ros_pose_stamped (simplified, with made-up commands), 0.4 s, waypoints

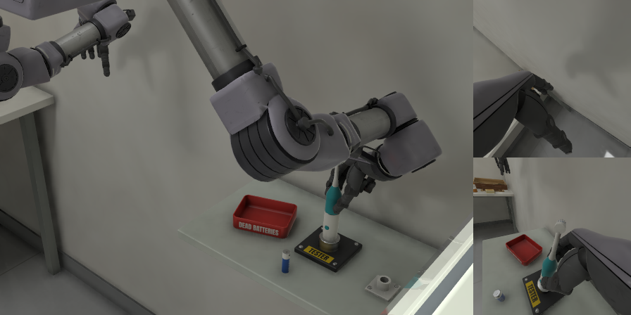R 338 -381 128, -29 31 -91, 75 66 -1, 37, tips 14 21 124, 23 72 126, 5 74 125, -12 42 60, -27 38 56. L 376 346 197, 5 1 -100, -45 -89 -3, 96, tips 15 12 123, 26 -105 124, 5 -106 125, -16 -106 122, -40 -102 103. Base. Camera -555 -872 818, 66 55 -52, 64 -77 1
right_pose: {position: {x: 0.3375, y: -0.3814, z: 0.1277}, orientation: {x: -0.401, y: -0.890, z: -0.085, w: 0.199}}
right_gripper: {position: 0.0372}
right_thumb: {thumb_x: 0.0143, thumb_y: 0.0207, thumb_z: 0.1242}
right_index: {index_x: 0.0227, index_y: 0.0720, index_z: 0.1256}
right_middle: {middle_x: 0.0050, middle_y: 0.0738, middle_z: 0.1253}
right_ring: {ring_x: -0.0116, ring_y: 0.0417, ring_z: 0.0601}
right_little: {little_x: -0.0271, little_y: 0.0378, little_z: 0.0561}
left_pose: {position: {x: 0.3764, y: 0.3461, z: 0.1966}, orientation: {x: -0.973, y: 0.230, z: -0.020, w: 0.012}}
left_gripper: {position: 0.0960}
left_thumb: {thumb_x: 0.0150, thumb_y: 0.0120, thumb_z: 0.1231}
left_index: {index_x: 0.0259, index_y: -0.1054, index_z: 0.1244}
left_middle: {middle_x: 0.0050, middle_y: -0.1062, middle_z: 0.1253}
left_ring: {ring_x: -0.0161, ring_y: -0.1064, ring_z: 0.1217}
left_little: {little_x: -0.0397, little_y: -0.1020, little_z: 0.1032}
base: {forward: 0.0000, left: 0.0000, turn_left: 0.000}

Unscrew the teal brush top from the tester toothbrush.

right_pose: {position: {x: 0.3364, y: -0.3807, z: 0.1267}, orientation: {x: -0.706, y: -0.675, z: -0.155, w: 0.149}}
right_gripper: {position: 0.0331}
right_thumb: {thumb_x: 0.0146, thumb_y: 0.0225, thumb_z: 0.1238}
right_index: {index_x: 0.0227, index_y: 0.0707, index_z: 0.1253}
right_middle: {middle_x: 0.0050, middle_y: 0.0714, middle_z: 0.1252}
right_ring: {ring_x: -0.0116, ring_y: 0.0407, ring_z: 0.0652}
right_little: {little_x: -0.0273, little_y: 0.0374, little_z: 0.0590}
left_pose: {position: {x: 0.3756, y: 0.3459, z: 0.1963}, orientation: {x: -0.973, y: 0.230, z: -0.020, w: 0.012}}
base: {forward: -0.0002, left: -0.0001, turn_left: 0.000}
